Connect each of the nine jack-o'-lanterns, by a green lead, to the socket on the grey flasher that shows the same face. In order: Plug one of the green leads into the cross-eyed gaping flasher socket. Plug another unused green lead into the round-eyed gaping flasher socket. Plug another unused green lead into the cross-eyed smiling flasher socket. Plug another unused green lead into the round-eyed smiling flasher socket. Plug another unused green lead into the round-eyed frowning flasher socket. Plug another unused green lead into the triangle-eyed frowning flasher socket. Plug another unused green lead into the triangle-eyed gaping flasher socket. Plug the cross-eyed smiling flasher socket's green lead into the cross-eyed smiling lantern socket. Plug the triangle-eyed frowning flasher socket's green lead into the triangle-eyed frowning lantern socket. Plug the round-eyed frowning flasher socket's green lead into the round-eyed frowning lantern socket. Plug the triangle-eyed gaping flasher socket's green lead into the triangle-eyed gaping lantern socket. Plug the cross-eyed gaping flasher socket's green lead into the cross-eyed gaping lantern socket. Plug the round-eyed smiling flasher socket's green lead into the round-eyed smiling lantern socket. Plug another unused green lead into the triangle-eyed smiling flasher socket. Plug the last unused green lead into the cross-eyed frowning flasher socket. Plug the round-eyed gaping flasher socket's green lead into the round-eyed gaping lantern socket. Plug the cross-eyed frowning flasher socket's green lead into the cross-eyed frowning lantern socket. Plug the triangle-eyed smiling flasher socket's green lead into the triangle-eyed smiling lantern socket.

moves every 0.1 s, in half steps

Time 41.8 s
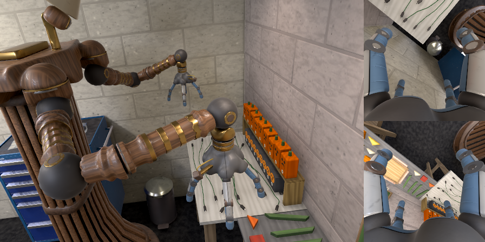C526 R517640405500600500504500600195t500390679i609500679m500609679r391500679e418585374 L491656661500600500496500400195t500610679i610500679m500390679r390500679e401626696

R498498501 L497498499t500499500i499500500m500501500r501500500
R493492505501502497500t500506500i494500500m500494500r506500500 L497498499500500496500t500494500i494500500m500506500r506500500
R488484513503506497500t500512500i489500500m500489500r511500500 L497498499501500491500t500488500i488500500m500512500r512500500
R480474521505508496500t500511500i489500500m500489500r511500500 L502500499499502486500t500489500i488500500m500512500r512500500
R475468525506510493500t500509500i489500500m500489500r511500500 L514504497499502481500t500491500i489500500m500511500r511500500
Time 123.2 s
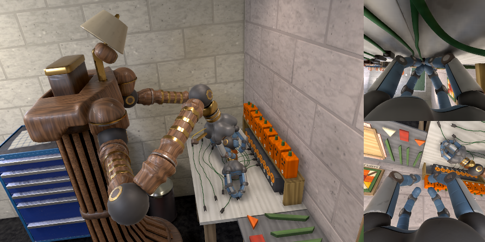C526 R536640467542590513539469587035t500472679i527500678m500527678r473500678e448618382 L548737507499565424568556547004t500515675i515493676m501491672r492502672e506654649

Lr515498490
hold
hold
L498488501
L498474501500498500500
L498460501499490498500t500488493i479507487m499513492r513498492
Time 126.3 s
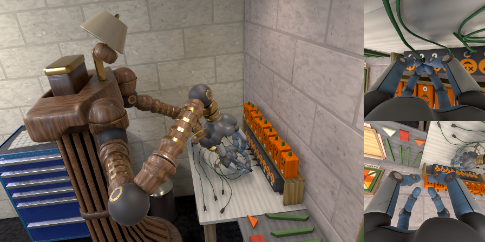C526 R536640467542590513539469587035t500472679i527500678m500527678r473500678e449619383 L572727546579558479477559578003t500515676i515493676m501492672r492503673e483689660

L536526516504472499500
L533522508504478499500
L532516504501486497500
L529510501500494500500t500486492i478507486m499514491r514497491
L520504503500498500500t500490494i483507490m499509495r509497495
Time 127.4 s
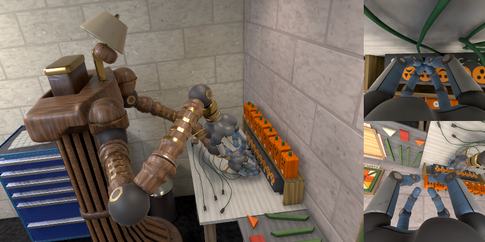C526 R536640467542590513539469587035t500472679i527500678m500527678r473500678e449619383 L583732549582557494464558573004t500515676i516493677m501492673r491503673e486693649

L517494504500502506500e519478499
L517494504500502504500
L512496504
L510498503
L510500503
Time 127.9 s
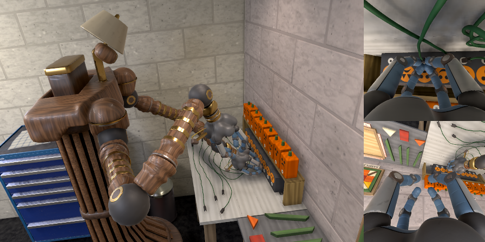C526 R536640467542590513539469587035t500472679i527500678m500527678r473500678e449619383 L588732550580560494463557573004t500515676i516493677m501492673r491503673e488690649

L512498504t500488493i481507489m499511493r511497493
L515498505t500486492i478507487m499513491r514497491
L520502507t500484490i476507484m499516489r516497488
L523502508i474507483m499517488r517497488
L520502507
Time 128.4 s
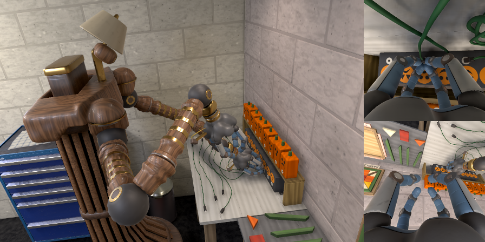C526 R536640467542590513539469587035t500472679i527500678m500527678r473500678e449619383 L590732550579561493463557573003t500515676i515494676m501492672r492503673e489690649

Li474506483
hold
hold
L507500506
L499498503
L494498502
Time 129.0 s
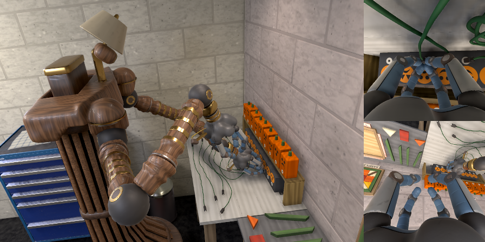C526 R536640467542590513539469587035t500472679i527500678m500527678r473500678e449619383 L590732550579561493463557573003t500515676i515494676m501492672r492503673e489690649

L492498501
L492498501
Lt500489494i481507489m499510494r510497494
Lt500488493i480507488m499512493r512497493
Lt500486491i477507485m499514490r514497490
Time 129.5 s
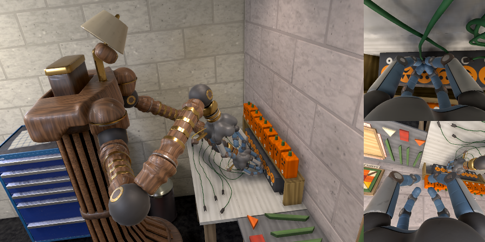C526 R536640467542590513539469587035t500472679i527500678m500527678r473500678e449619383 L589732550580560494463557573004t500515677i516494677m501492673r492503673e488691649

Lt500488493i481504488m499512492r512498492
L496498501t500496498i493502497m500504498r504499498
L499498503t500501500i501500500m500499500r499500500
Lt500501500i501500500m500498500r499500500
L498498501t500502499i501501499m500498499r498500499
L496496501t500506500i506503500m500491502r491499502
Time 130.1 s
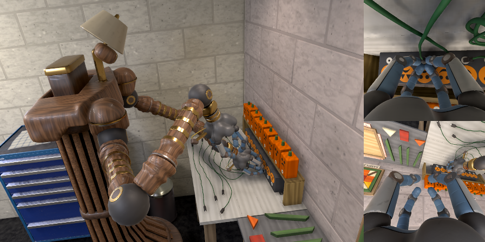C526 R536640467542590513539469587035t500472679i527500678m500527678r473500678e449619383 L589732550580560494463557573009t500518677i518493677m501489673r489503673e488690649

L492490501t500509501i508504501m499487504r487498504
L486482501t500508502i508504502m499487505r487498505e506490504
L478472500i505505501m499490503r491498503
L470464499500506500500m500494502r495499502
L461462499500512500500r497499501
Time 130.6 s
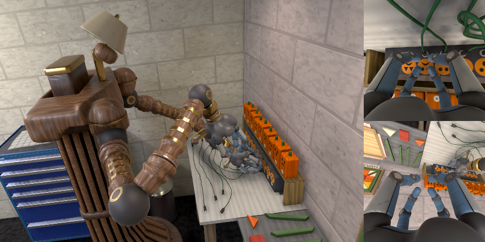C526 R536640467542590513539469587035t500472679i527500678m500527678r473500678e449619383 L584725549579560491465557574033t500527679i527500679m500474678r475500678e489689651

L459466499501522502500
L458472497501532502500
L459476499498536501500r499500500e483468561
L456480498499536503500e486462562
L455482494499538503500e488458556
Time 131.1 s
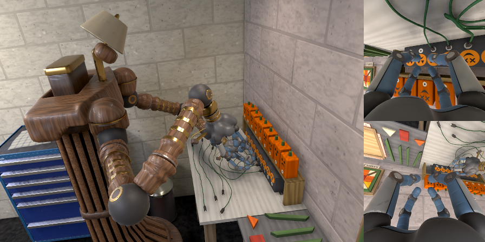C526 R536640467542590513539469587035t500472679i527500678m500527678r473500678e449619383 L572718547572561468488557582034t500527679i527500679m500473678r473500679e485682666

L453486491499538503500e491454553
L455490490499538503500
L457494489501538502500
L456494487499538503500
L456494487499540503500
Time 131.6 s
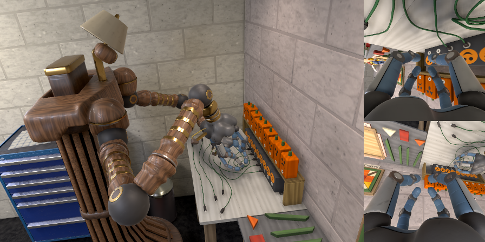C526 R536640467542590513539469587035t500472679i527500678m500527678r473500678e449619383 L559716543556562445517557581034t500527679i527500679m500473678r473500679e483669678

L457496485501540502500
L459498484501538502500e527406513
L458502482499538503500e534394504
L458502482499538503500e541382490
L460502481501538502500e546380475
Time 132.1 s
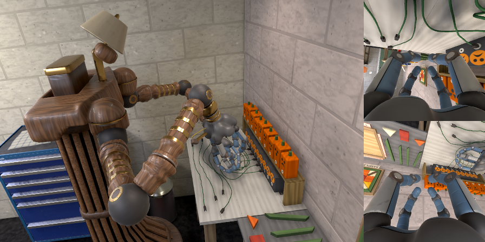C526 R536640467542590513539469587035t500472679i527500678m500527678r473500678e449619382 L547717537533563429543556570034t500527679i527500679m500473678r473500679e489645681

L462502481501538502500e545386462
L470502484501530502500e542400455
Re505502502 L480502488501522502500e538414455
L483504490500518500500e532430455
L485502489500516500500e517472472
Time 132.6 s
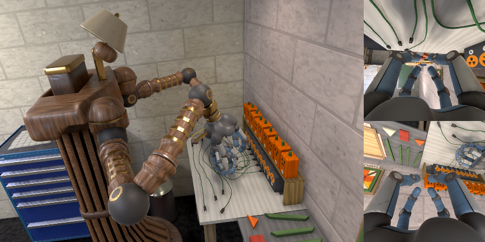C526 R536640467542590513539469587035t500472679i527500678m500527678r473500678e449618382 L540718532515563424558556558034t500527679i527500679m500473678r473500679e498622672

Re503498501 L480508487502518499500e504544500
L472510479501526502500e489604515
L471510475501532502500e490614506
L474518474500532500500e496606489
L481518473500530500500e502582478
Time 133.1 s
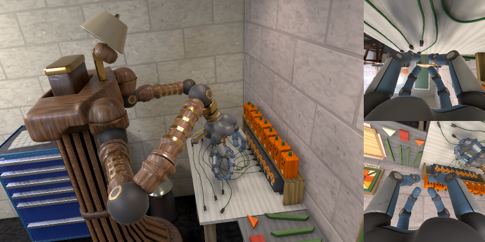C526 R536640468542590513539469587035t500472679i527500678m500527678r473500678e448618382 L533722526494564424571556542034t500527679i527500679m500473678r473500679e498641671

L487518477500524500500e506562472
L493516481500518500500e508546471
L493516483500512500500e509532473
L495512487500508500500e508520477
L496508495
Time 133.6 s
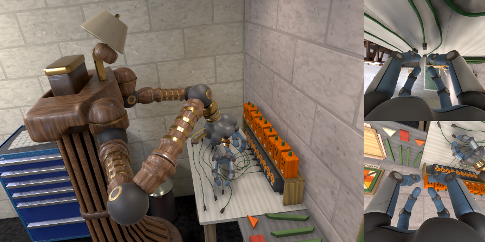C526 R536640467542590513539469587035t500472679i527500678m500527678r473500678e448618382 L531727521483564425576557532034t500527679i527500679m500473678r473500679e499652665

hold
L499498503
hold
hold
L497512497500496500500
L497524493
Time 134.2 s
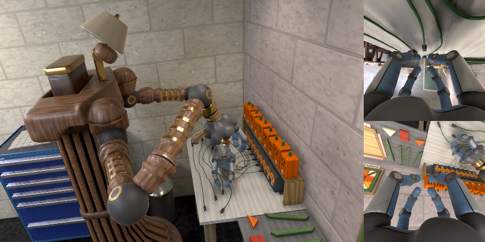C526 R536640467542590513539469587035t500472679i527500678m500527678r473500678e448618382 L531729520485565425575557533034t500527679i527500679m500473678r473500679e500652664

L496530491500496500500
L498530494500494500500e501514491
L497526499e500512494
L496520501t500498500i498500500m500502500r502500500e500514494
L496514501t500492500i492500500m500507500r508500500
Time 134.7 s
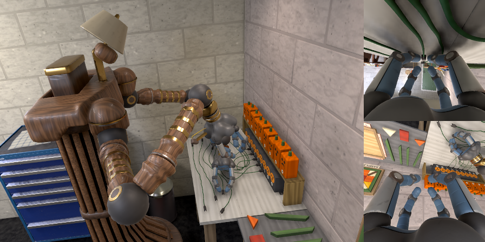C526 R536640467542590513539469587035t500472679i527500678m500527678r473500678e448618382 L531736519487564425575557535029t500523677i525499678m500474678r474500679e500656662

L496510501t500495501i494501500m500506500r506500500
L497508499t500495498i490501495m500511495r512500494
L497506499t500490493i481502488m500520488r521500487
Lt500486490i474503483m500525483r526500483
Li477505485m500518488r518500488
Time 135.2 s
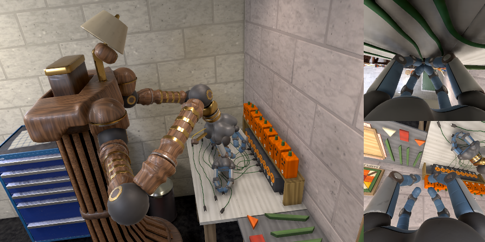C526 R536640467542590513539469587035t500472679i527500678m500527678r473500678e448618382 L531737519487565425575557535004t500515674i516494675m502491671r492502670e499657662

L496500501t500493496i485508492m498507496r507498496
Lt500494497i487508493m498505497r504498498
Lt500493497i485509492m498507497r506498497
Lt500491495i482509489m498510494r509498494
L496498501t500488493i478509486m498514491r513498491
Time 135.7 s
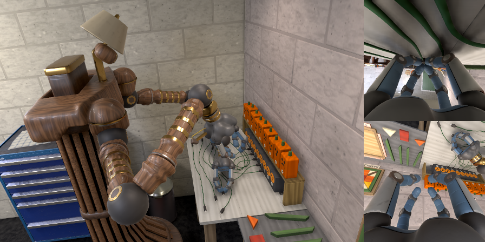C526 R536640467542590513539469587035t500472679i527500678m500527678r473500678e448618382 L531737519487565425575556535004t500515675i517495675m502491671r492502671e499657662

L496488501
L498474501500498500500t500489494i480509489m498511493r511498494
L498462501499490498500t500492496i486510493m498506497r506498497e506462509
L496456501499482498500i486510492e509440512
L497454503497478499500t500494497i489510494m498503499r503497499e514420507
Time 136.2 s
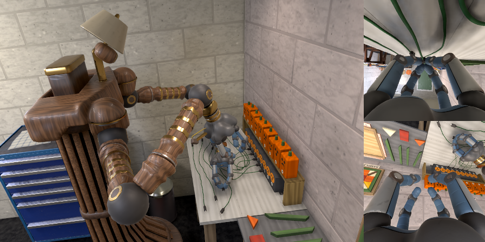C526 R536640467542590513539469587035t500472679i527500678m500527678r473500678e448618382 L531729519494564424571556542005t500516676i517496676m502492672r492503672e501648664

L497454503497474499500t500495497i493510496m498499500r499497500e517402500
L499458503500476500500t500494497i491510495m498501499r501497499e516406491
Re504502500 L496466501498482501500e511432489
Re504502500 L497474503498484501500t500492495i487509493m499506497r506498497e500470500
L497476503498484501500t500494496i492508495m499501499r501498499e490514517
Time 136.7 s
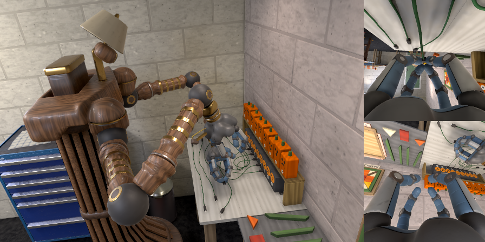C526 R536640467542590513539469587035t500472679i527500678m500527678r473500678e448618382 L532720519509564423562557554007t500517677i517497677m502490673r491502672e504626663

L496476501498484501500i492508496r501498500e480552532
L503464503497478499500e471580535
L514454507499470498500t500493497e463600536
L529460512499464498500t500492496i489509494m499505498r504499498e465600525
L541476516497462497500t500490495i486509492m499508496r507499496e470590510
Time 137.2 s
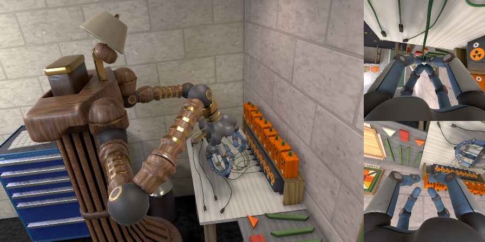C526 R536640467542590513539469587035t500472679i527500678m500527678r473500678e449618382 L537710521530563428546557568008t500517677i518498677m502490673r491501673e495648673

L546496518497464497500t500488493i482509489m499510494r510499494e472588500
L547512520499464498500t500486492i480509487m498512492r511498492e474592489
L544522519499462498500t500485491i478509486m498513491r513498491e477592479
L543526517499462496500t500484490i477509485m497514490r513497490e478586472
L543528517499462496500r513497491e480580467
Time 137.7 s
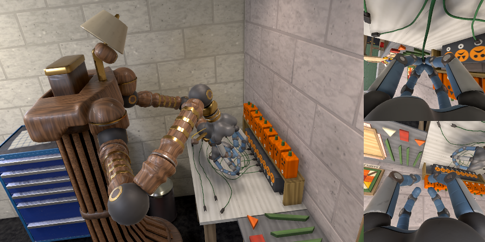C526 R536640467542590513539469587035t500472679i527500678m500527678r473500678e449618382 L552714527554561441521558579004t500516676i517497676m503493671r493503671e488671670

L541532516499464498500i477510485
L538534515501464497500
L540534514500462496500
L539536512500462496500e481576441
L539536510501464497500e483568436
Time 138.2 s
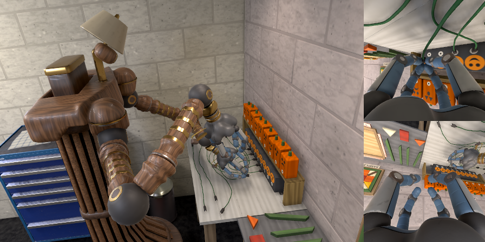C526 R536640467542590513539469587035t500472679i527500678m500527678r473500678e449618383 L565723532572559463493558581004t500516676i517497676m503493671r493503671e483690658

L540532510501464497500e493550434
L543530506501464497500e504534434
L543528504501466497500e511524435
L540522503501470497500
L535516501501476497500
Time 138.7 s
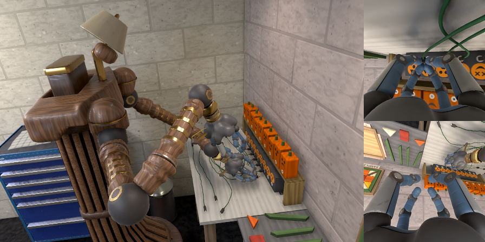C526 R536640467542590513539469587035t500472679i527500678m500527678r473500678e449618383 L578730535581558488469559575004t500516676i517497676m503493671r493503671e484699642

L530512501501480497500
L526510500502488499500
L523508499502496499500
L516502502t499488493i483512490m497507495r507497495
Lt499494496i491510495m497500500r500497500
